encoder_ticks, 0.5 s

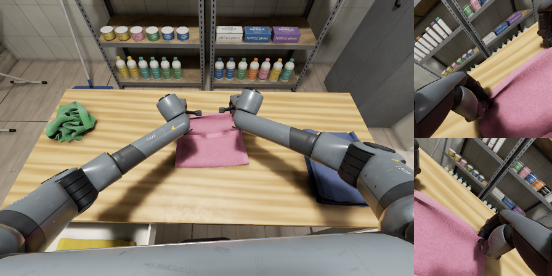R joints 38 36 -63 76 18 -49 65, 651 -149 818, 0 0 -100, 100 -1 0, 0, tips 18 44 120, 25 60 124, 6 59 124, -13 56 121. L joints 34 21 -53 72 8 -55 60, 644 71 818, 1 -1 -100, -100 0 -1, 0, tips 18 -43 120, 25 -61 124, 6 -60 124, -13 -56 121. Torso joints 747. Base. Head -3 58. Camera 117 -4 1487, 53 -3 -85, -5 -100 0
2479,2455,1332,2918,2257,1495,2791,0,18,44,120,25,60,124,6,59,124,-13,56,121,2430,2284,1443,2866,2138,1424,2732,0,18,-43,120,25,-61,124,6,-60,124,-13,-56,121,747,0,0,2048,2013,2707

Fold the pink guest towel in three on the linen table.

2467,2466,1335,2938,2237,1498,2799,0,20,63,111,24,43,118,6,51,121,-13,54,121,2424,2288,1442,2877,2125,1419,2738,0,21,-61,112,24,-44,118,6,-52,121,-13,-55,121,746,0,0,2048,2013,2706
